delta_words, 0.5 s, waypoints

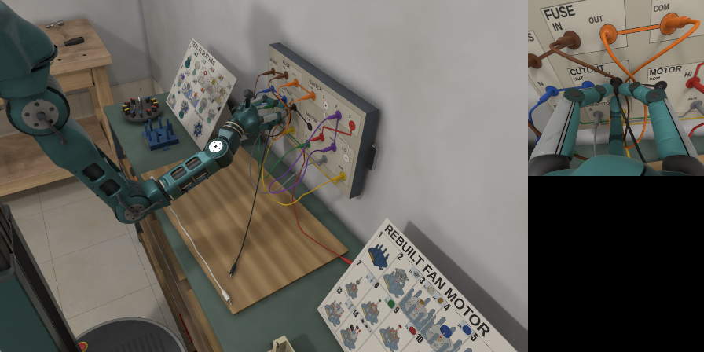R 66 625 1069, 88 0 48, 38 62 -69, 12, tips 0 -14 152, 12 7 152, -12 7 152. Base. Camera 1766, 1 63 77, 100 -2 0

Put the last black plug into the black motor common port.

R left 136 down 12 near 95 tipnear 2 ccw 1 tipleft 2 close 1t500501500i500500500m501500500 B500500500
